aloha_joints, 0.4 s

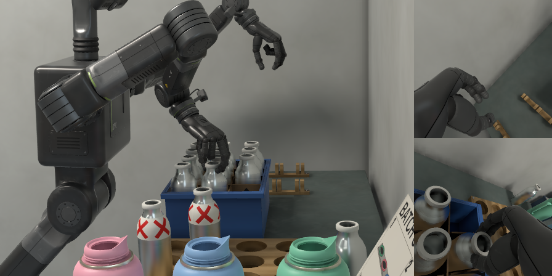R joints 123 -1 -112 126 -96 89 -27, 323 -4 949, 3 -2 -100, 87 -50 3, 30, tips 15 22 124, 23 68 126, 6 67 125, -10 42 56, -22 42 51. L joints 86 75 -43 94 89 -93 3, 450 441 1153, 0 0 -100, -96 26 0, 26, tips 15 -27 124, 21 -68 126, 4 -67 125, -9 -33 67, -20 -33 62. Torso joints 273. Base. Camera 550 -1673 1384, -14 97 -21, 99 13 -5
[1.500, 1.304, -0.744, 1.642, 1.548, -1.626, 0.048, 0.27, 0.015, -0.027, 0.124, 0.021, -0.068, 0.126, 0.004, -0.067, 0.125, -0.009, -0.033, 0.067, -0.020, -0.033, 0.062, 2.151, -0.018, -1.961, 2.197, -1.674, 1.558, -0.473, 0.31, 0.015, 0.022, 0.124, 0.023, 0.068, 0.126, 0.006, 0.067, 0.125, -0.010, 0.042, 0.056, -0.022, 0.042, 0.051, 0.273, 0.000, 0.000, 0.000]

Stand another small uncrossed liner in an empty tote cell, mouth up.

[1.499, 1.304, -0.744, 1.642, 1.548, -1.626, 0.048, 0.26, 0.016, -0.028, 0.124, 0.021, -0.068, 0.126, 0.004, -0.066, 0.124, -0.010, -0.033, 0.068, -0.020, -0.034, 0.063, 2.153, -0.018, -1.958, 2.198, -1.672, 1.560, -0.474, 0.47, 0.012, 0.010, 0.124, 0.023, 0.073, 0.127, 0.007, 0.070, 0.125, -0.011, 0.042, 0.056, -0.022, 0.042, 0.051, 0.273, 0.000, 0.000, 0.000]
